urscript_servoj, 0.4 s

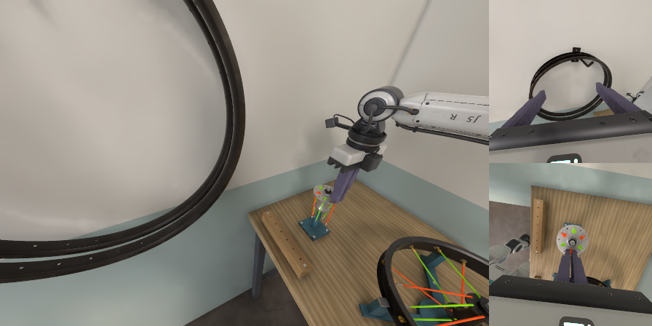R joints 113 43 -109 89 -73 87 16, 505 -248 1045, 0 0 -100, 46 -89 0, 4. L joints 51 143 52 85 -46 113 -126, 74 289 1564, 93 14 -34, 23 -94 26, 128. Torso joints 403. Base. Head 3 34. Camera 158 4 1390, 82 4 -57, 5 -100 0
servoj([1.9656, 0.7539, -1.9041, 1.5611, -1.2819, 1.5188, 0.2762]) # right
rq_move(247) # right
servoj([0.8970, 2.5030, 0.8996, 1.4818, -0.8002, 1.9691, -2.2063]) # left
rq_move(0) # left
set_torso([0.403])
set_base([0.000, 0.000, 0.0000])
set_head([0.0494, 0.6008])

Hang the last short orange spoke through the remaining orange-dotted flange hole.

servoj([1.9582, 0.7548, -1.9058, 1.5629, -1.2863, 1.5117, 0.2785]) # right
rq_move(219) # right
set_base([0.000, 0.000, -0.0001])
